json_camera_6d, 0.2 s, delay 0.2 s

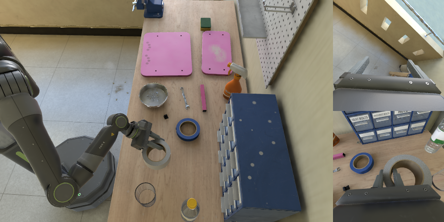R -26 138 979, 76 45 46, -19 84 -51, 25. L -760 -869 1119, 6 -18 98, 85 -50 -15, 110. Camera 1002, -3 -53 -84
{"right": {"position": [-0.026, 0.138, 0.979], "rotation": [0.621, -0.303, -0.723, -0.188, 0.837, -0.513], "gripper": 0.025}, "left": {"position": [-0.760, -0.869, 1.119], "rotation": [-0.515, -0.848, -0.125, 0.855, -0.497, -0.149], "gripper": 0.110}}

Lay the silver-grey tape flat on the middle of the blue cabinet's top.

{"right": {"position": [0.007, 0.095, 0.899], "rotation": [0.620, -0.307, -0.722, -0.188, 0.836, -0.516], "gripper": 0.000}, "left": {"position": [-0.759, -0.869, 1.119], "rotation": [-0.515, -0.848, -0.126, 0.855, -0.497, -0.150], "gripper": 0.110}}
